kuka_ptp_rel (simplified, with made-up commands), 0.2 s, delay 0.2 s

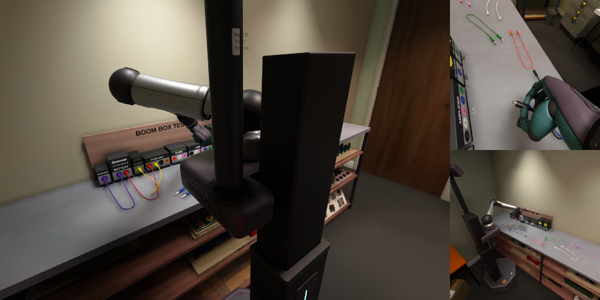R joints -40 79 -69 91 49 54 109, 566 -126 135, 40 -8 -92, -67 -71 -23, 0, tips 18 35 106, 19 56 108, 7 46 62, -10 43 55, -22 42 50. Torso joints 807. Base. Camera -328 346 515, 76 -52 -38, -58 -82 -3

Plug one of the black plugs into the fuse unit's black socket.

PTP_REL {A1 -0.14, A2 -2.94, A3 6.96, A4 1.61, A5 3.54, A6 -7.77, A7 -10.51}
GRIP(0.0)
